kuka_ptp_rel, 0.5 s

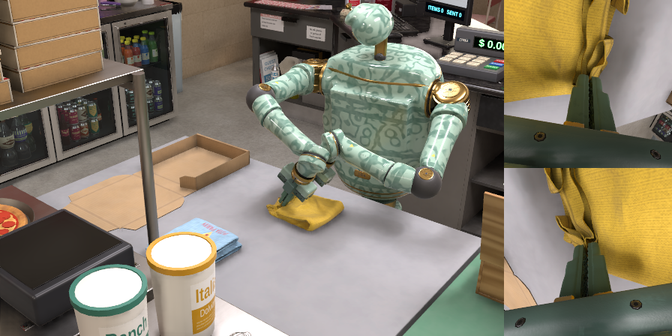R joints 102 6 -112 83 136 -126 -56, 476 -104 897, -8 -52 -85, 6 85 -52, 3. L joints 69 13 -79 112 86 -86 115, 361 -109 893, 1 -51 -86, -7 -86 51, 2. Torso joints 290. Base. Camera 1885 805 1810, -73 -53 -43, -59 81 -1

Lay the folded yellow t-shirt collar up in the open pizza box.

R: PTP_REL {A1 -0.61, A2 14.50, A3 10.19, A4 12.60, A5 -7.63, A6 7.95, A7 -5.64}
R: GRIP(1.2)
L: PTP_REL {A1 14.36, A2 -11.10, A3 -5.04, A4 -8.76, A5 17.26, A6 -13.12, A7 11.73}
L: GRIP(0.0)
